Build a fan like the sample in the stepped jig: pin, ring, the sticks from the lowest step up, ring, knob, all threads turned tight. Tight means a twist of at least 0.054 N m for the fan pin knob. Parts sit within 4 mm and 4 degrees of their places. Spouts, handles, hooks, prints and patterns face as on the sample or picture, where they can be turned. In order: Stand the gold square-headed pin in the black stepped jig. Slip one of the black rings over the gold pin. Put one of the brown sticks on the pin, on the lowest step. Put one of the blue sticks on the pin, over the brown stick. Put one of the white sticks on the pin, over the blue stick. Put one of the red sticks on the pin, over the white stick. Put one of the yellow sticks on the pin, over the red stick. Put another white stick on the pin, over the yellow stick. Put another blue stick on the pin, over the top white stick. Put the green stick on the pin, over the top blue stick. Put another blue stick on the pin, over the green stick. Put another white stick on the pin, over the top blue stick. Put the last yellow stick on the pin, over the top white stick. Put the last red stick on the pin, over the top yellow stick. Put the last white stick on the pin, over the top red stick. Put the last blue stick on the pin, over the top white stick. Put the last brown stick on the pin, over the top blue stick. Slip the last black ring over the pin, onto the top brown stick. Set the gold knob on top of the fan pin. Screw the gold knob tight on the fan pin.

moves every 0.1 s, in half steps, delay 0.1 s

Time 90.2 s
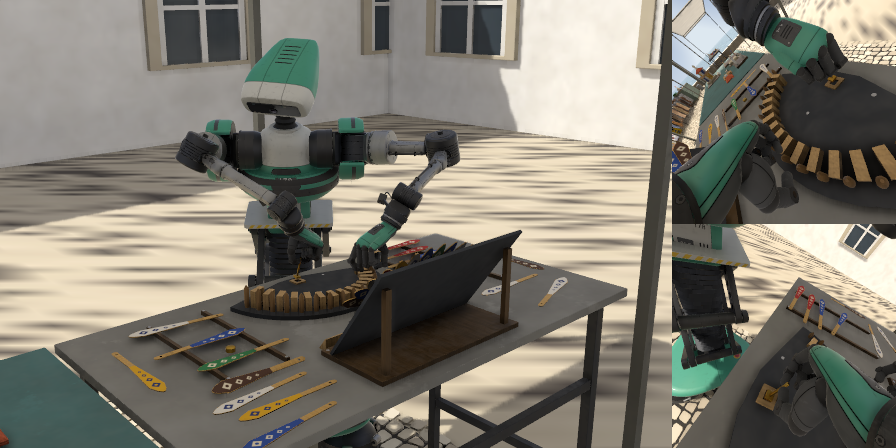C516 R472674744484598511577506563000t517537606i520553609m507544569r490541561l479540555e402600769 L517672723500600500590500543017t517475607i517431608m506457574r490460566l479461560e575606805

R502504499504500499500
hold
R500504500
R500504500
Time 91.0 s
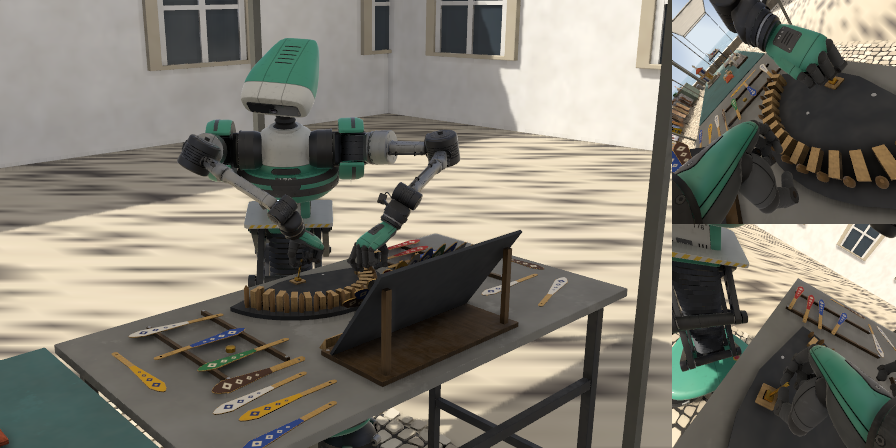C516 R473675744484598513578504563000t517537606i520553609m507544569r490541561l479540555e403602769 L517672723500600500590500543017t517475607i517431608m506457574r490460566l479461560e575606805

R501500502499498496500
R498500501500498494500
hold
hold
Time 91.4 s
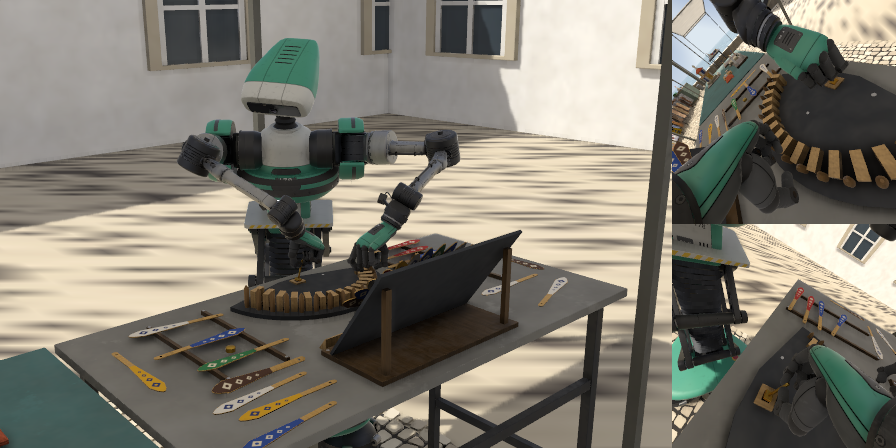C516 R473676744487598513577502564000t517537606i520553609m507544569r490541561l479540555e402602769 L517672723500600500590500543017t517475607i517431608m506457574r490460566l479461560e575606805

hold
hold
hold
R496500501500500492500
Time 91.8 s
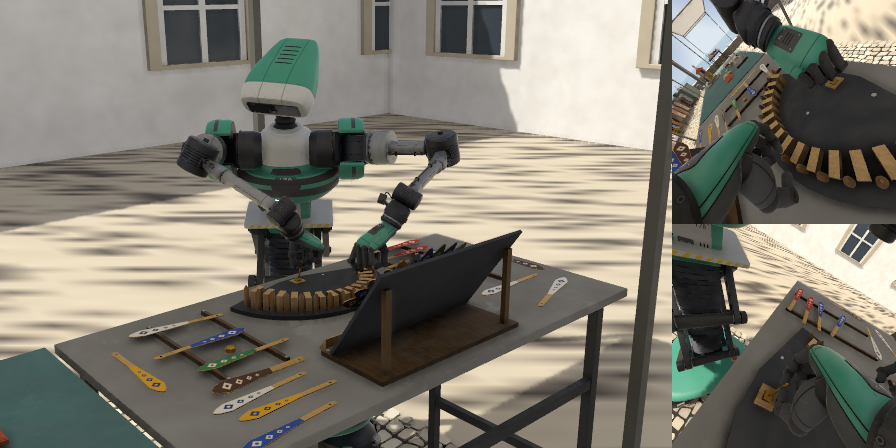C516 R473676744487598513577502564000t517537606i520553609m507544569r490541561l479540555e402602769 L517672723500600500590500543017t517475607i517431608m506457574r490460566l479461560e575606805

R494500502498500484500
R492500500499500480500
R492500500499502480500
R492502502500502484500
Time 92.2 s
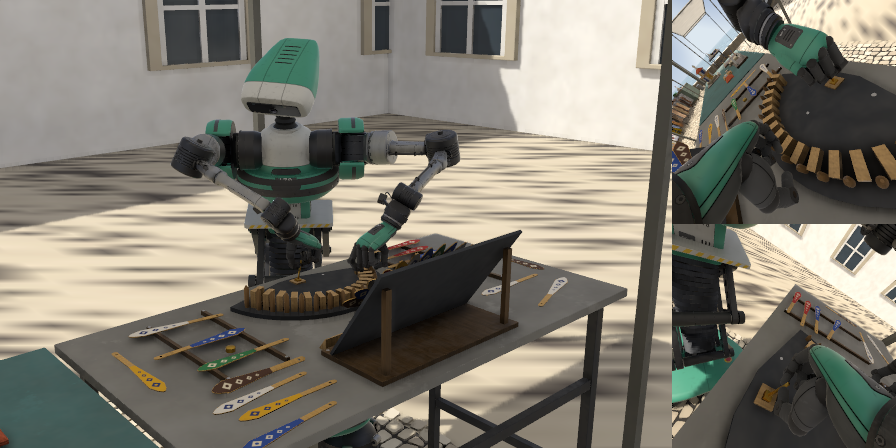C516 R472676744497599512577495564000t517537606i520553609m507544569r490541561l479540555e395604769 L517672723500600500590500543017t517475607i517431608m506457574r490460566l479461560e575606805

R494502502499500488500
hold
hold
R501498502
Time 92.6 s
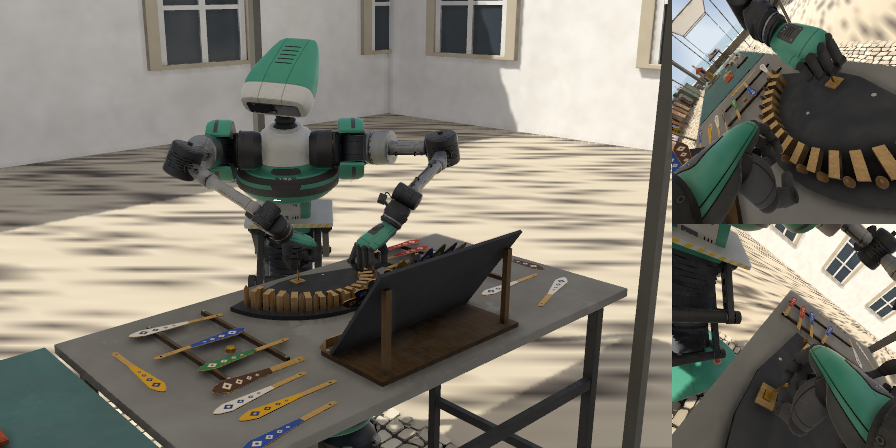C516 R471676744504599511577490564000t517537606i520553609m507544569r490541561l479540555e392605769 L517672723500600500590500543017t517475607i517431608m506457574r490460566l479461560e575606805

hold
hold
hold
Rt501501500i500499499 L507482504
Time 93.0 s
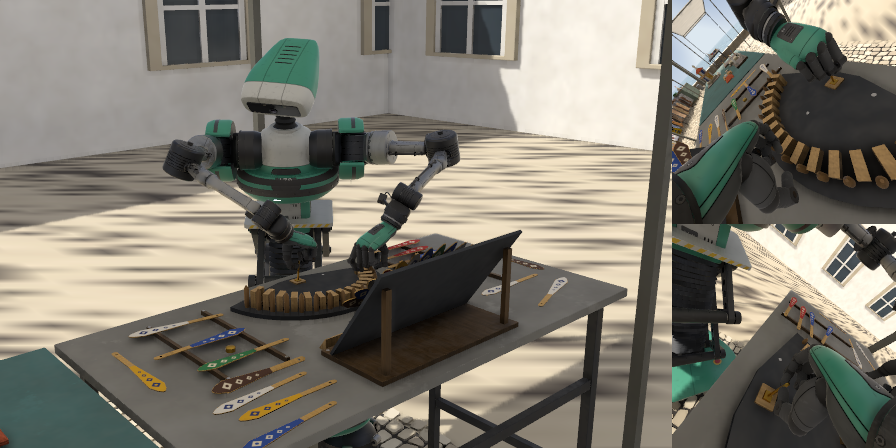C516 R471676744504599511577490564000t517537606i520553609m507544569r490541561l479540555e392605769 L517672723500600500590500543017t517475607i517431608m506457574r490460566l479461560e575606805

Rt500501500i500499500 L521466509500502500500
Rt500499500i500501500 L555460518500506500500
R501496502t500498500i500502500 L585468529500510500500
R500484500t500497500i500503500 L607478535501512502500
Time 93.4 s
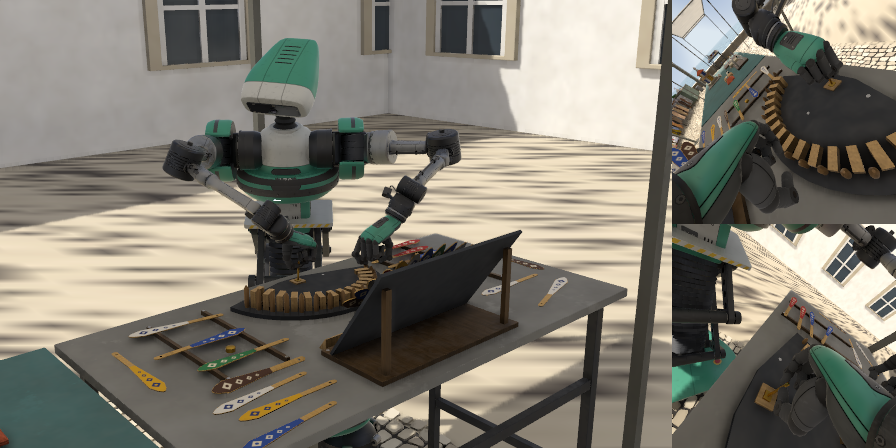C516 R471676744504599511577490564000t517536607i520554609m507544569r490541561l479540555e392605769 L524666726500600500591500540017t517475607i517431608m506457574r490460566l479461560e578606811

R500468500t500497500i500503500 L612486538502512501500
R500458500t500492500i499510499m500500502r500500502l500500502 L614490539502512499500
R498454501t499489500i498513499m500500504 L612488540501512498500
R498452499t499491501m500500504 L612488538500512500500e512500528
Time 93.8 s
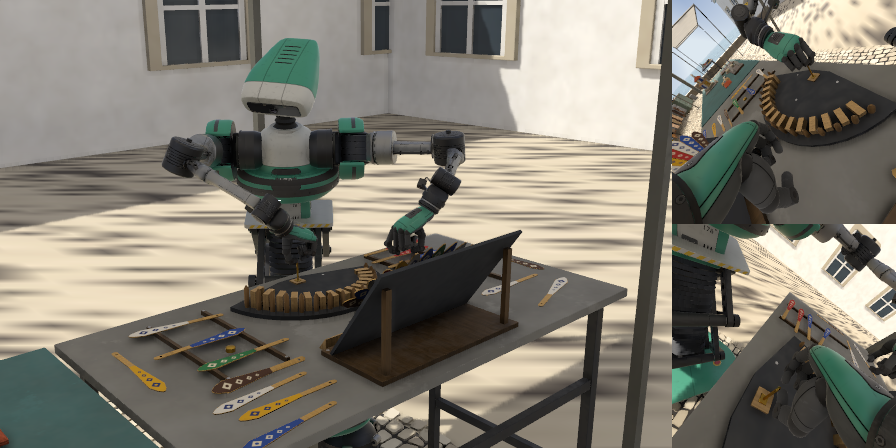C516 R472670744504599511576490564008t517530606i519561608m507544570r490541562l479540556e391601770 L547663733500600500595500532017t517475607i517431608m506457574r490460566l479461560e582609821

R493450496500502500500t500497500m500500503r500500502l500500502 L607490537500512500500
R469450477496508501500i499502500 L596490532502510499500
R438452457493516504500r500500502 L578492527502508499500
R413454441491522505500m500500501r500500502l500499501e449466520 L555494518501506498500
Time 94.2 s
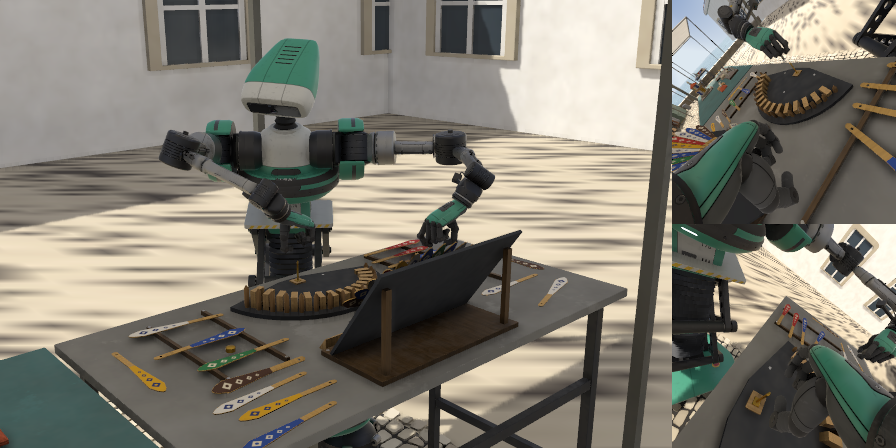C516 R467659741504600509579491561017t517525607i517569608m507544573r490541564l478540558e385596772 L568661740499600500597501525017t517475607i517431608m506457574r490460566l479461560e584609825

R404458435491524505500 L536496511501506498500
R413462439491522505500r500499501 L518496505
R426472448493518506500l501500501
R448476460495512505500l501500501
